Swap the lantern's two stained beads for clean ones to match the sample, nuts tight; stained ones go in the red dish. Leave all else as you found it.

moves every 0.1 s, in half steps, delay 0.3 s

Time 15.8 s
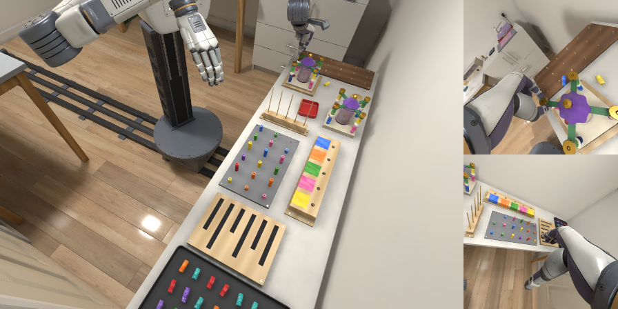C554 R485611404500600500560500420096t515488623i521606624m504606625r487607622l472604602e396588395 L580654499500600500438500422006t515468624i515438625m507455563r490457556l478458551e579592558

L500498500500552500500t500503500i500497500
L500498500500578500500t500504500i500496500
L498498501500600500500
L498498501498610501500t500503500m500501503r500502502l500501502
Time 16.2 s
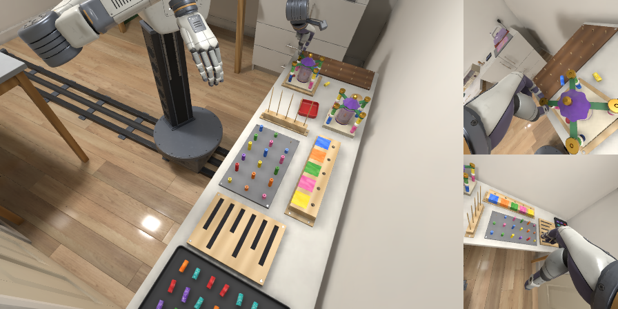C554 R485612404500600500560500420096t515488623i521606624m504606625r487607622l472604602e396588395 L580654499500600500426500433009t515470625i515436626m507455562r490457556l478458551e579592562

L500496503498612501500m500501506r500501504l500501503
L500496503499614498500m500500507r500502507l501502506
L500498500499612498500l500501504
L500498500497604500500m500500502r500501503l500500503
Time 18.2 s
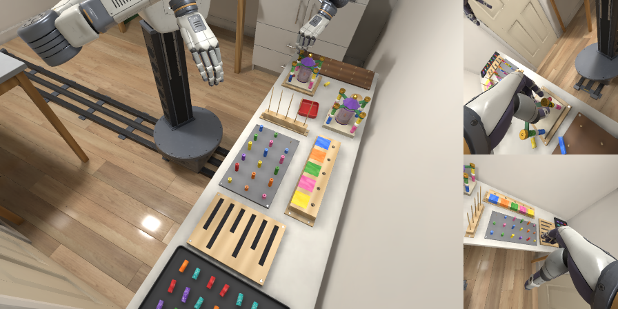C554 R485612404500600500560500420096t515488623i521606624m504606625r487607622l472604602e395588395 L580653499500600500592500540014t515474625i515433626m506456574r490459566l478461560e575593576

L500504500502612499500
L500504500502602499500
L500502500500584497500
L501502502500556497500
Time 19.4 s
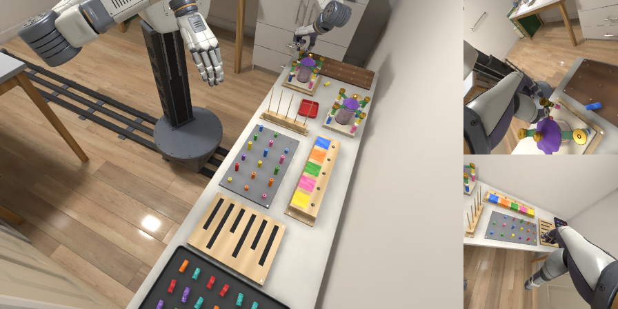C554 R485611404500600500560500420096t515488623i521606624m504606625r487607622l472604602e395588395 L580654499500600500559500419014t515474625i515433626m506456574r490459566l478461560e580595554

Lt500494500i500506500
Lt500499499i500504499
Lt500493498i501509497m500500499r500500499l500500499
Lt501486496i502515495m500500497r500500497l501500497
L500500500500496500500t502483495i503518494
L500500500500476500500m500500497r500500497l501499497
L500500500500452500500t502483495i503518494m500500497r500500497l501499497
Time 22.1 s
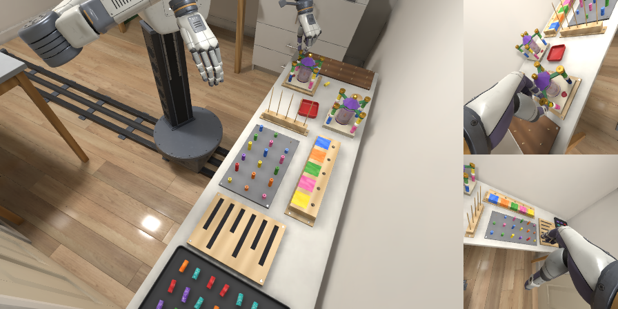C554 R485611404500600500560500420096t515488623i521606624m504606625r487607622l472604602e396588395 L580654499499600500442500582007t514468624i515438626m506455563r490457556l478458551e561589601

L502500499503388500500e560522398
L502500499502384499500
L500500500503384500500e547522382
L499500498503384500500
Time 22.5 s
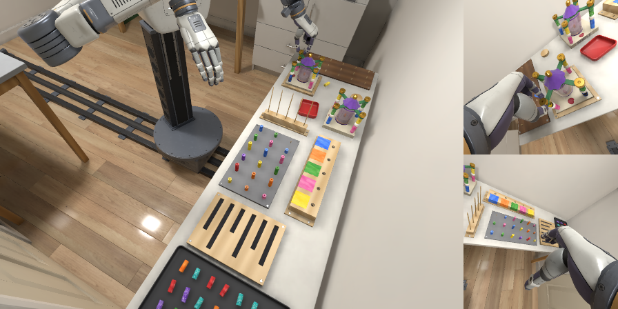C554 R485611404500600500560500420096t515488623i521606624m504606625r487607622l472604602e395588395 L580654499499600499403499523007t514468624i515439626m506455563r490457556l478458551e570593587

L499500498504390502500e527504398
L499500498504408502500t505483495i503517494e518478420
L500498500503432500500e511464443
L500500500503462500500
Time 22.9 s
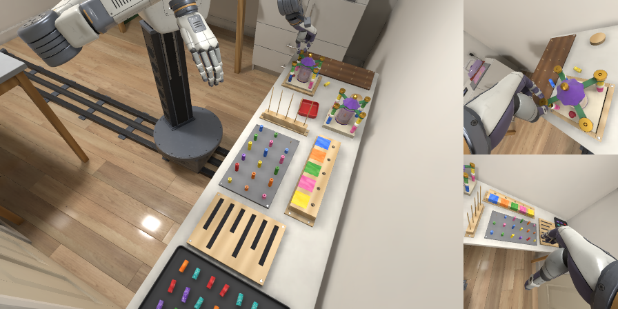C554 R485611404500600500560500420096t515488623i521606624m504606625r487607622l472604602e395588395 L580654499500600499417499445007t513469624i515439626m506455563r490457556l478458551e578597565

hold
hold
Li502516494
L499500498501506502500t502492498i501508498
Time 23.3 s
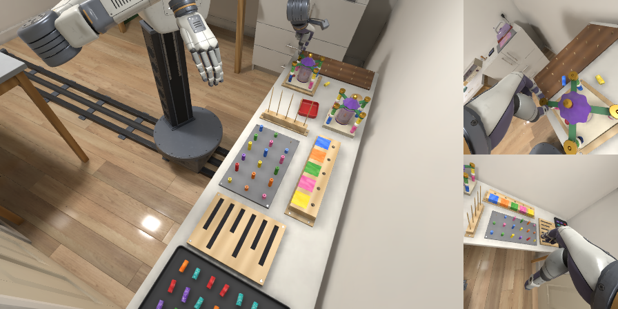C554 R485611404500600500560500420096t515488623i521606624m504606625r487607622l472604602e395588395 L580654499501600499438500421007t514469624i516439626m506455563r490457556l478458551e579592558

L499500498501514502500t499500500i500499500
L500500500500532500500t499503500i500498500
L500498500500552500500t499505500i500496500
L500498500500578500500t500506500i500495500m500501503r500501502l500501502
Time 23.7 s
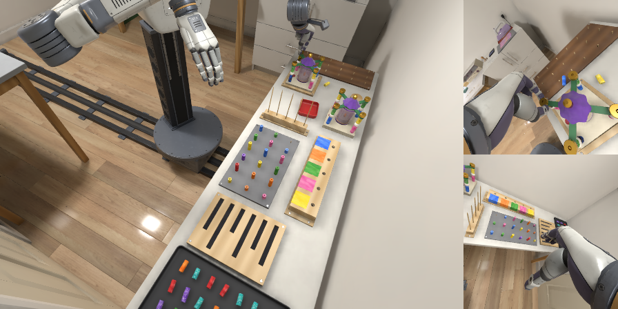C554 R485611404500600500560500420096t515488623i521606624m504606625r487607622l472604602e395588395 L580654499500600500434500424008t515469624i515437626m506455563r490457556l478458551e579592559

L500498500500600500500t501503500r500501504l500501503e483490582
L498498501500610500500t501501500m500501507r500503505l501503504
L498496501498612501500i500500499m500500505r500501506l501501505
L500496500498612501500m500500503
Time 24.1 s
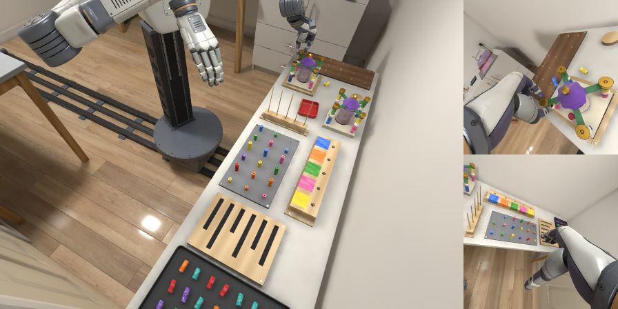C554 R485612404500600500560500420096t515488623i521606624m504606625r487607622l472604602e395588395 L580654499500600500405500468016t514475624i515432626m506456565r490458558l478459552e577591570

L501496502497614500500m500500502r500500504l500500503
L500498500497606500500m500500502r500500502
L501500502497596500500m500500502r500500502l500500502
L500500500498588501500m500500502
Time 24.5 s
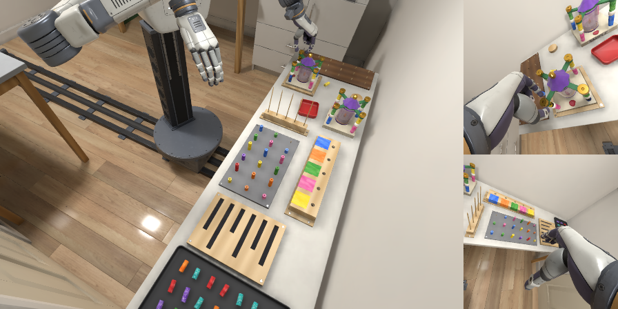C554 R485611404500600500560500420096t515488623i521606624m504606625r487607622l472604602e395588395 L580653499499600501411499546015t515475624i515432625m507456570r490459564l478461557e567591592

L503500500498584501500m500500502
L503500500498580501500
L503498500497578500500m500500502
L502498499497578500500
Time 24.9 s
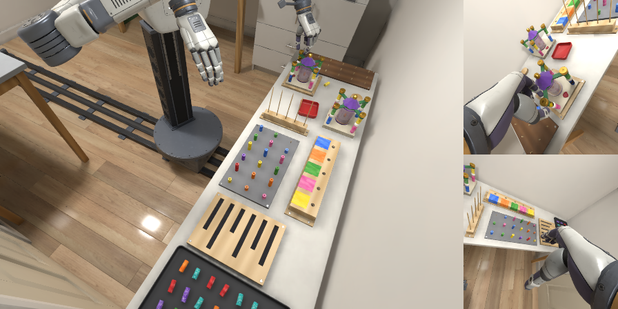C554 R485611404500600500560500420096t515488623i521606624m504606625r487607622l472604602e395588395 L580653499500600501458499591015t515475624i515432625m507456573r490459566l478461559e560591602

L502500499498578501500
L500500500500586500500
L499500498500596500500
L499500498500606500500
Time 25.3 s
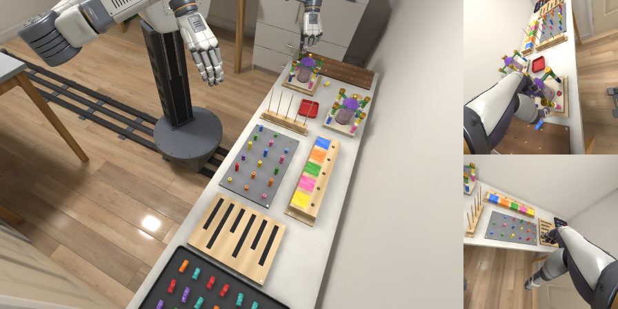C554 R485611404500600500560500420096t515488623i521606624m504606625r487607622l472604602e395588395 L580653499500600500512500599015t515475624i515432625m507456574r490459566l478461559e562591599

L499500498500610500500
L500500500500612500500
L500502500500614500500
L500504500500614500500
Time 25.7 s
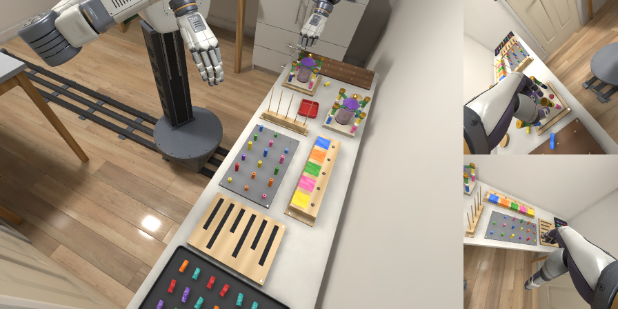C554 R485611404500600500560500420096t515488623i521606624m504606625r487607622l472604602e395588395 L580653499500600500575500566015t515475624i515432625m507456574r490459566l478461559e571592586

L500504500502614499500
L500504500502616499500
L500504500502614499500
L500504500502602499500
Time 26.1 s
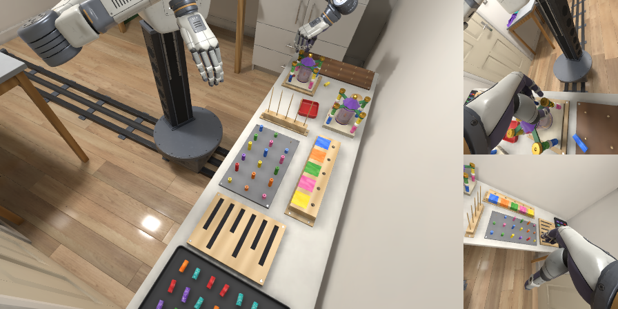C554 R485611404500600500560500420096t515488623i521606624m504606625r487607622l472604602e395588395 L580654499500600499600500490015t515475624i515432625m507456574r490459566l478461559e577594567

L500502500502584499500
L501502502502554499500
L501502502500526497500
hold
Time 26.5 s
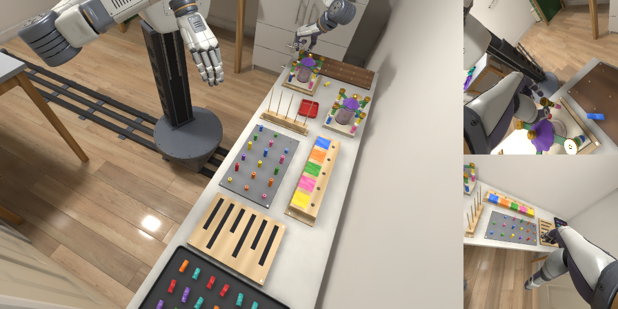C554 R485611404500600500560500420096t515488623i521606624m504606625r487607622l472604602e395588395 L580654499499600500568500427015t515475624i515432625m507456574r490459566l478461559e579596555

Le501452489
hold
Lt500495500i500504500
Li500508500
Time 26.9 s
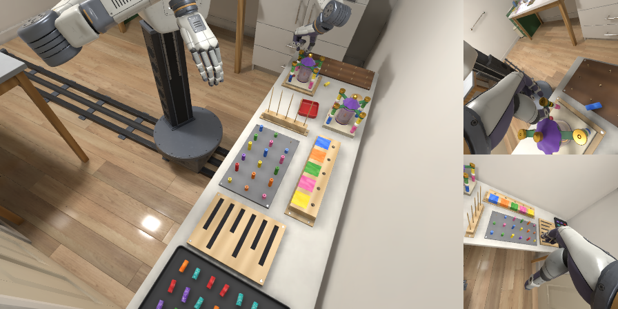C554 R485611404500600500560500420096t515488623i521606624m504606625r487607622l472604602e395588395 L580654499500600500559500419015t515475624i515432625m507456574r490459566l478461559e580596554

Li500503500
Lt500496500i500501500
Lt500496500i500498500
Lt500498499i500503499
Lt501492497i501510497m500500497r500500498l501500498
Lt501486495i502516495r500500497
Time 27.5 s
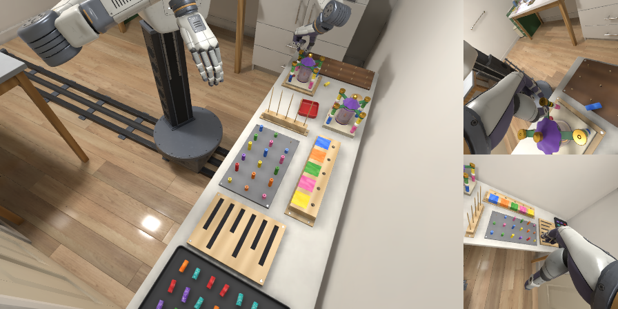C554 R485611404500600500560500420096t515488623i521606624m504606625r487607622l472604602e395588395 L580654499500600500559500419008t515469625i515435625m507456575r490459566l478461559e580596554

L500500500500496500500t501485495i502516495m500500497l501499497
L500498500500476500500m500500497r500500497e501490502
L499498498500452500500m500500497r500500497l501500498
L500498500500422500500m500500497l500500498e498492530
L500500500500398500500m500500497r500500497l500500498
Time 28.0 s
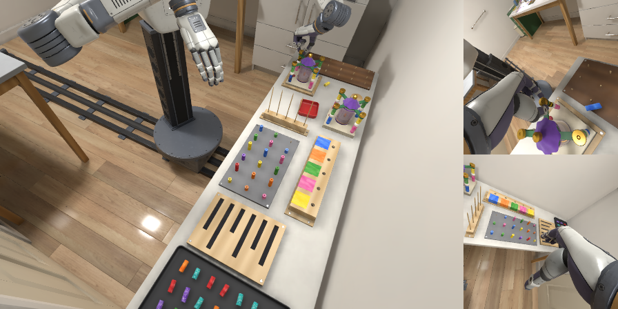C554 R485612404500600500560500420096t515488623i521606624m504606625r487607622l472604602e395588395 L580654499500600500564500423006t515468624i515438625m507456571r490459563l479460556e580595555

L500500500500388500500
L500498500498386501500t503485495m500500497r500499497l500499498
L500498500498386501500
L500498500500386500500m500500497r500499498l500499498
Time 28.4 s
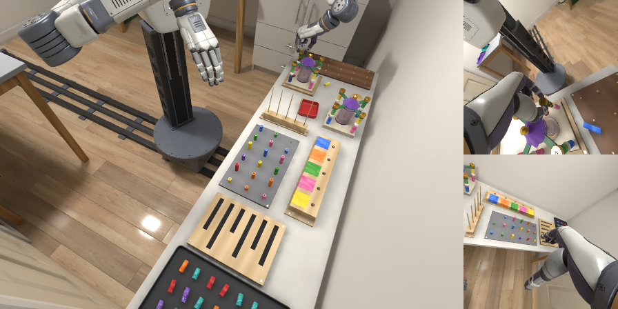C554 R485611404500600500560500420096t515488623i521606624m504606625r487607622l472604602e395588395 L580654499500600501598500480006t514468624i515438625m507456567r490460559l479460554e578595564

L500500500500386500500
L500498500499388498500
L500498500499390498500m500499499r499499499l500499499
L500500500500394500500
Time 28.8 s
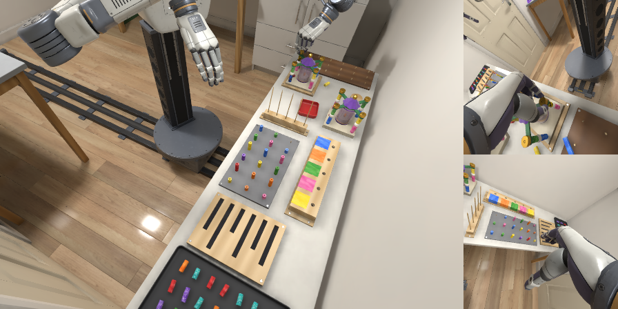C554 R485611404500600500560500420096t515488623i521606624m504606625r487607622l472604602e395588395 L580654499500600501582500558006t514468624i515438625m507456564r490458557l478459552e572593583

L500500500498404501500
L500500500499414498500
L500500500499422498500
L500500500500424500500e488500517
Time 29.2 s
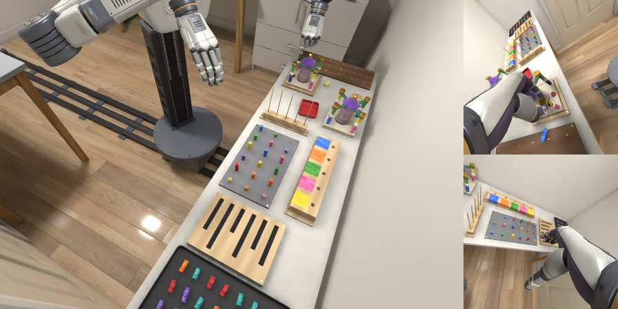C554 R485611404500600500560500420096t515488623i521606624m504606625r487607622l472604602e395588395 L580654499499600501520499598006t514468623i515438625m507455563r490458556l478458551e563590598

L500500500501424502500
L500500500500424500500
L500500500500422500500t504486496r500499500
L500500500500414500500
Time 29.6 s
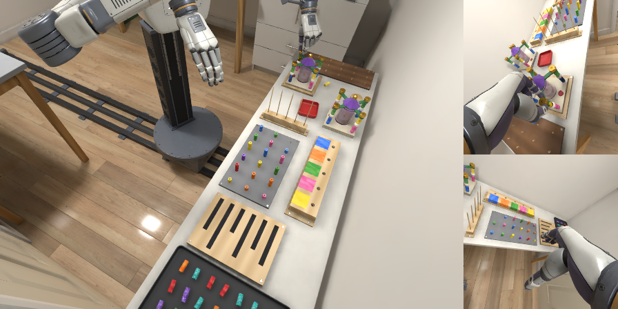C554 R485612404500600500560500420096t515488623i521606624m504606625r487607622l472604602e396588395 L580654499499600501465499594006t514468623i515437625m507455563r490458556l478458551e560589602

L502500499500406500500
L502500499502396499500e552520424
L502500499502388499500e559520400
L502500499503386500500
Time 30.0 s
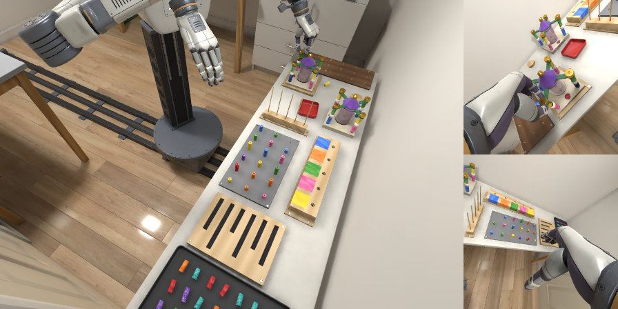C554 R485611404500600500560500420096t515488623i521606624m504606625r487607622l472604602e396588395 L580654499499600500418500557006t515468624i515438625m507455563r490457556l478458551e565591596

L502500499503384500500e547516382
L500500500503384500500
L500498500503392500500e525504405
L500500500504410502500e517482424
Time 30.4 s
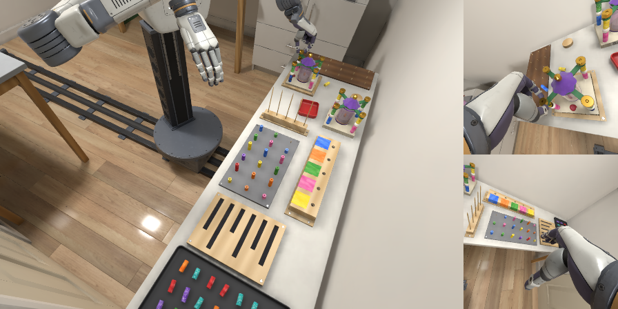C554 R485612404500600500560500420096t515488623i521606624m504606625r487607622l472604602e395588395 L580654499499600499402499480007t515469624i515438625m507455563r490457556l478458551e575595575

L500498500503434500500e511468446
L500498500503464500500
hold
hold
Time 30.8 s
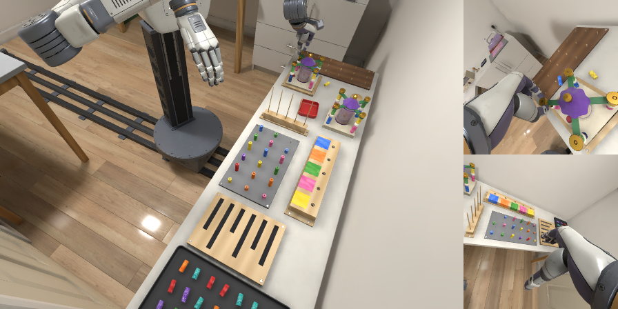C554 R485612404500600500560500420096t515488623i521606624m504606625r487607622l472604602e395588395 L580654499500600499434500425007t515469624i515438625m507455563r490457556l478458551e579593559

hold
L500500500500506500500t503486496i502512496
L500500500500514500500t501494498i501506498
L500498500498532501500t500501500i500499500
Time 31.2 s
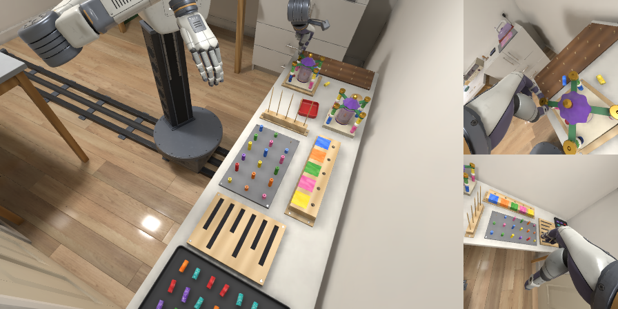C554 R485611404500600500560500420096t515488623i521606624m504606625r487607622l472604602e396588395 L580654499500600500438500421007t515469624i515438625m507455563r490457556l478458551e579592558

L500498500498552501500t500503500i500498500
L500498500500578500500t500503500i500497500
L498496501500600500500e481490583
L498496501500610500500t500502500i500499500m500500502r500501501l500501501
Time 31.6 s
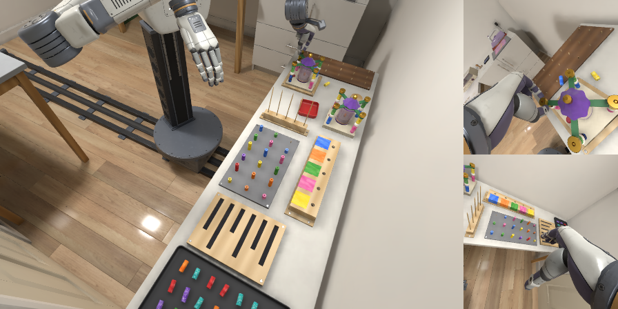C554 R485612404500600500560500420096t515488623i521606624m504606625r487607622l472604602e396588395 L580654499499600500418499443010t515471624i515436625m507455563r490457556l478458551e579592562

L498498501500612500500t500502500i500499500m500501505r500500503l501502504
L498500501497614500500i500499500m499500506r500502506l500501503
L500498500497614500500i500498500r500501504l501502505
L501496502497604500500m499499504r500503504l500500503
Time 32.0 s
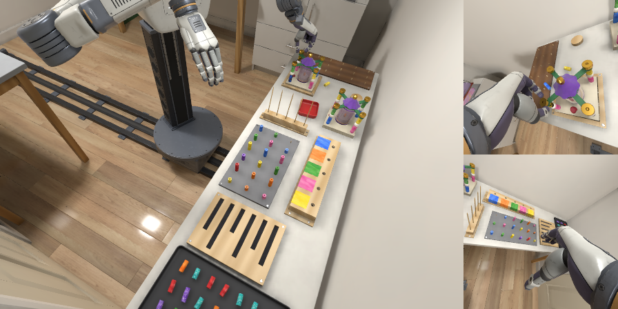C554 R485611404500600500560500420096t515488623i521606624m504606625r487607622l472604602e395588395 L580654499499600501402499517013t515473624i515434625m507456566r490458558l478459553e573591581

L501498502498596501500m500500502r500502503l500500503
L500500500498588501500m500500502r500501503l500500502e466502541
L502500499498582501500m500500502
L502500499498578501500r500499502
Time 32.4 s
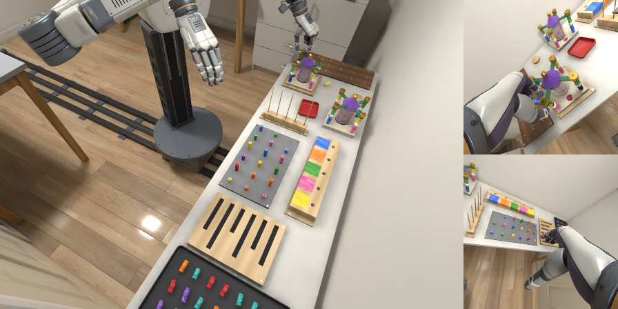C554 R485611404500600500560500420096t515488623i521606624m504606625r487607622l472604602e395588395 L580653499500600501433499574015t515474624i515432625m506455570r490461563l478460557e562591599

L503500500498578501500m500500502l501500501
L503500500497578500500
L502500499497580500500l501501501
L499500498498586501500m500501501
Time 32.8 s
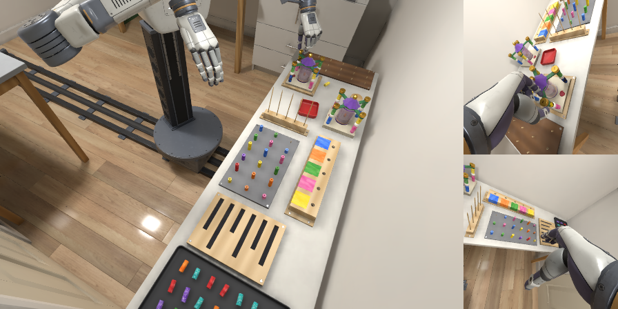C554 R485611404500600500560500420096t515488623i521606624m504606625r487607622l472604602e395588395 L580653499500600501484499599015t515474624i515432625m506456572r490460566l478460559e560591602

L499500498500596500500
L500500500500604500500
L500500500500610500500m500500501
L499500498500614500500
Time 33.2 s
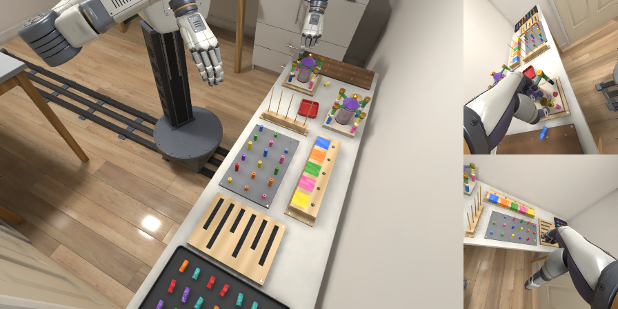C554 R485611404500600500560500420096t515488623i521606624m504606625r487607622l472604602e395588395 L580653499500600500545500590015t515474624i515432625m506456574r490460566l479461559e566591594

L499502498500612500500
L500502500500614500500
L500502500502614499500
L500504500502614499500
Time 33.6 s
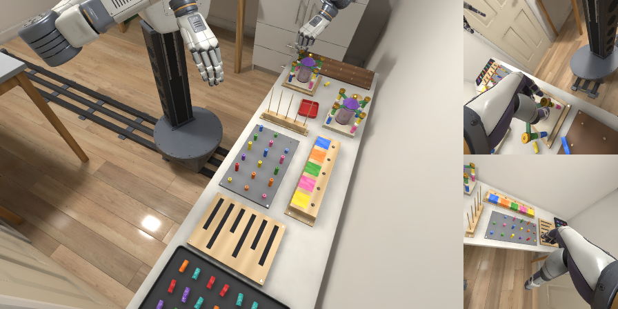C554 R485611404500600500560500420096t515488623i521606624m504606625r487607622l472604602e395588395 L580653499500600499595500530014t515474624i515432625m506457574r490460566l479461559e575593576

L500504500502612499500
L500504500502602499500
L501504502500584497500
L501502502500556497500
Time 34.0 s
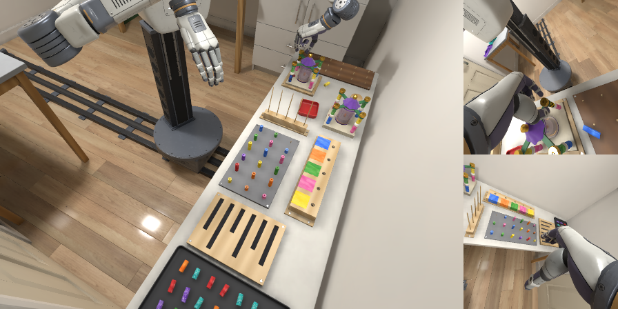C554 R485611404500600500560500420096t515488623i521606624m504606625r487607622l472604602e395588395 L580654499499600499588501452014t515474624i515432625m506457574r490460566l479461559e579595560

L501502502502526499500
hold
hold
hold
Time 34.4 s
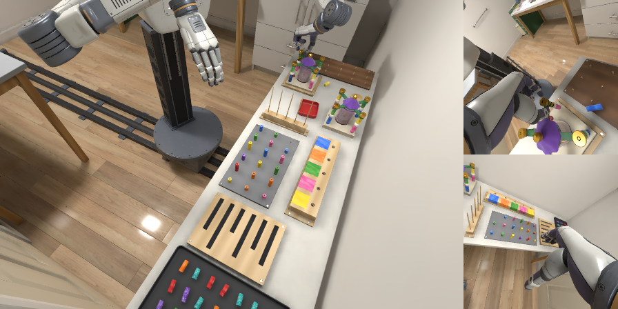C554 R485611404500600500560500420096t515488623i521606624m504606625r487607622l472604602e395588395 L580654499499600500560500420014t515474624i515432625m506457574r490460566l479461559e580595554

Lt500496500i500504500
Li500508501
Li500503500
Lt500497500i500505500
Li500501499
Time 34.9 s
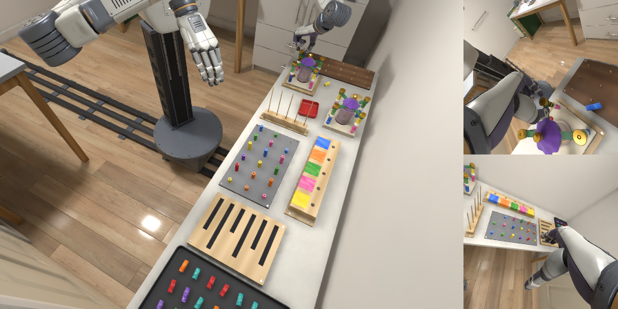C554 R485611404500600500560500420096t515488623i521606624m504606625r487607622l472604602e395588395 L580654499500600500559500420012t515472624i515434625m506457574r490460566l479461560e580595554

Lt500499500i500504499
Lt501493498i502510497m500500497r500500498l500500498
Lt501486496i502516495r500500497
L500500500500498500500t501485495i502517494m500500497l501500497
L502500499500478500500t501484495m500500497r500500497
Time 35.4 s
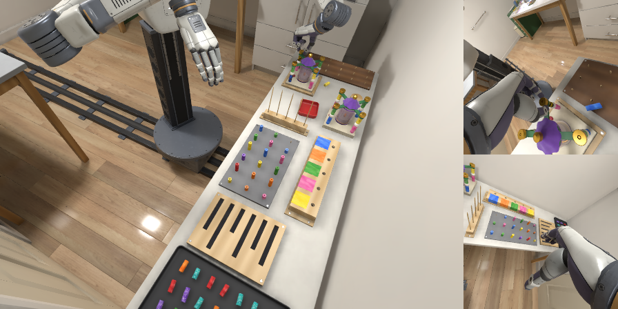C554 R485611404500600500560500420096t515488623i521606624m504606625r487607622l472604602e395588395 L580654499500600500560500420008t515470624i515437625m506456574r490460566l479461559e580595554

L502498499500452500500m500500497r500500497l501499497
L500498500500420500500i503517494m500500497
L500500500500400500500m500500497r500500497l500500498
L500500500500388500500t503485495m500500497l500500498e489494570
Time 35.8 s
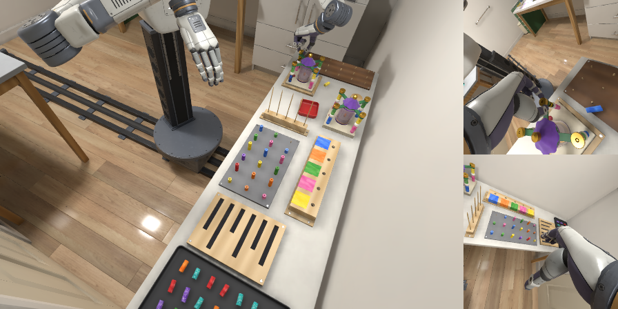C554 R485611404500600500560500420096t515488623i521606624m504606625r487607622l472604602e395588395 L580654499500600500576500435006t514469624i515439625m506456569r490460561l479460555e579596556

L500498500500386500500m500500497r500499497l500500498
L500498500500386500500
L500500500499386498500m500500497r500499498l500499498
L500500500499386498500
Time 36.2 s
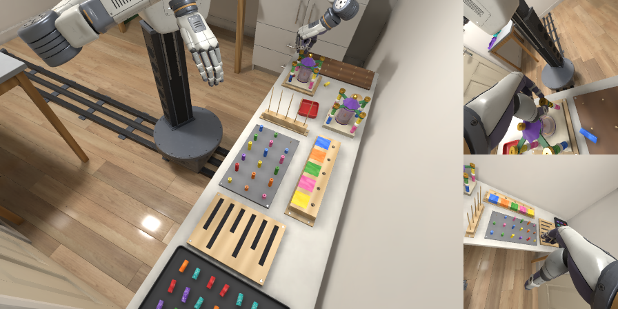C554 R485612404500600500560500420096t515488623i521606624m504606625r487607622l472604602e395588395 L580654499500600501600500500006t515469624i516439625m507456566r490460559l479460553e577595569

L501498502497386500500
L501498502497390500500m500499499r499499499l500499499
L501500502499392498500
L498500501499404498500
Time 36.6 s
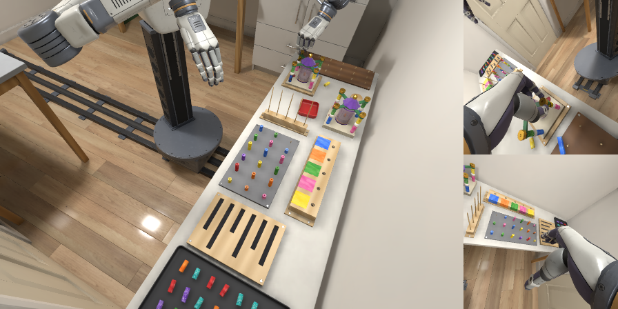C554 R485611404500600500560500420096t515488623i521606624m504606625r487607622l472604602e395588395 L580654499500600501568499573006t515469624i516439625m507456563r490459557l478459551e570593588

L498500501499416498500r500498499
L498500501500424500500
L497500500500426500500
L497500500500426500500
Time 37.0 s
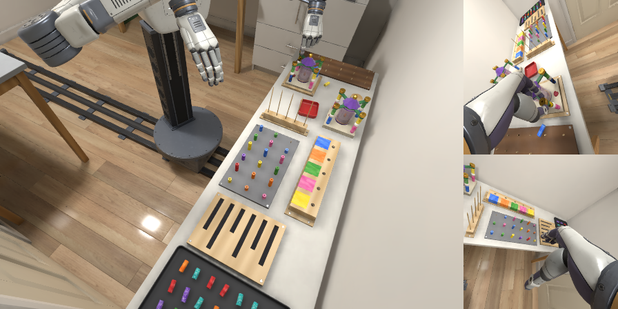C554 R485611404500600500560500420096t515488623i521606624m504606625r487607622l472604602e395588395 L581654499500600501505499600007t515469624i516439625m507455563r490458556l478458551e562590600

L497500500500426500500
L497500500502422499500
L497500500502414499500
L498500501502406499500
